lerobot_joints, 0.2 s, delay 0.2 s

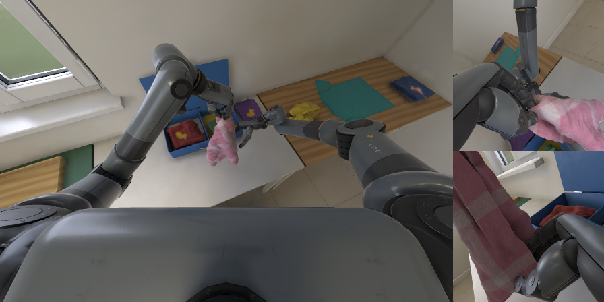R joints 53 37 -97 51 -10 70 120, 464 -47 174, -78 44 -46, 49 87 0, 28, tips 17 24 123, 25 67 125, 6 68 125, -15 69 121. L joints 26 27 -27 129 57 -91 -21, 462 16 373, 13 -2 -99, -13 99 -3, 0, tips 18 -44 122, 24 -58 123, 6 -52 126, -13 -50 121. Torso joints 825. Base. Head 0 63. Camera 113 0 779, 45 0 -89, 0 -100 0
{"right_j1.pos": 53.1, "right_j2.pos": 36.7, "right_j3.pos": -97.5, "right_j4.pos": 50.9, "right_j5.pos": -9.7, "right_j6.pos": 70.2, "right_j7.pos": 120.3, "right_grip.pos": 29, "right_thumb_x.pos": 16.6, "right_thumb_y.pos": 23.5, "right_thumb_z.pos": 123.3, "right_index_x.pos": 25.3, "right_index_y.pos": 66.8, "right_index_z.pos": 125.0, "right_middle_x.pos": 5.6, "right_middle_y.pos": 68.5, "right_middle_z.pos": 124.6, "right_ring_x.pos": -14.6, "right_ring_y.pos": 69.4, "right_ring_z.pos": 120.7, "left_j1.pos": 26.4, "left_j2.pos": 26.5, "left_j3.pos": -26.6, "left_j4.pos": 129.0, "left_j5.pos": 56.7, "left_j6.pos": -91.3, "left_j7.pos": -21.1, "left_grip.pos": 0, "left_thumb_x.pos": 17.7, "left_thumb_y.pos": -43.8, "left_thumb_z.pos": 121.5, "left_index_x.pos": 24.5, "left_index_y.pos": -57.7, "left_index_z.pos": 123.1, "left_middle_x.pos": 5.6, "left_middle_y.pos": -52.4, "left_middle_z.pos": 126.1, "left_ring_x.pos": -12.8, "left_ring_y.pos": -49.8, "left_ring_z.pos": 121.2, "t1.pos": 824.8, "forward.pos": 0.0, "left.pos": 0.0, "turn_left.pos": 0.0, "pan.pos": -0.1, "tilt.pos": 63.0}

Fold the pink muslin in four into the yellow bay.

{"right_j1.pos": 53.1, "right_j2.pos": 36.8, "right_j3.pos": -97.5, "right_j4.pos": 50.9, "right_j5.pos": -9.7, "right_j6.pos": 70.2, "right_j7.pos": 120.3, "right_grip.pos": 16, "right_thumb_x.pos": 16.6, "right_thumb_y.pos": 28.7, "right_thumb_z.pos": 123.3, "right_index_x.pos": 24.0, "right_index_y.pos": 57.1, "right_index_z.pos": 124.6, "right_middle_x.pos": 5.6, "right_middle_y.pos": 60.6, "right_middle_z.pos": 124.7, "right_ring_x.pos": -14.4, "right_ring_y.pos": 63.2, "right_ring_z.pos": 120.7, "left_j1.pos": 26.4, "left_j2.pos": 26.5, "left_j3.pos": -26.6, "left_j4.pos": 129.0, "left_j5.pos": 56.7, "left_j6.pos": -91.3, "left_j7.pos": -21.1, "left_grip.pos": 0, "left_thumb_x.pos": 20.6, "left_thumb_y.pos": -67.5, "left_thumb_z.pos": 109.4, "left_index_x.pos": 23.5, "left_index_y.pos": -46.1, "left_index_z.pos": 118.9, "left_middle_x.pos": 5.6, "left_middle_y.pos": -39.4, "left_middle_z.pos": 119.0, "left_ring_x.pos": -12.9, "left_ring_y.pos": -49.7, "left_ring_z.pos": 121.3, "t1.pos": 824.8, "forward.pos": 0.0, "left.pos": 0.0, "turn_left.pos": 0.0, "pan.pos": -0.1, "tilt.pos": 63.0}
